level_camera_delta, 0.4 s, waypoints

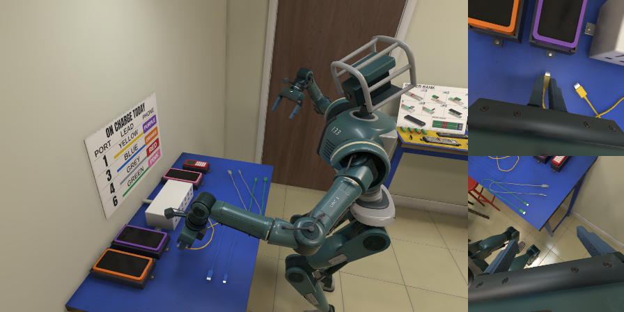R 261 524 1281, -46 82 -34, -60 0 80, 110. L -143 738 628, -36 93 9, 23 0 97, 11. Base. Camera 782, 2 52 85, 100 -4 0

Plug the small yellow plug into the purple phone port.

R500500500 L469502507500499500489 B500500500
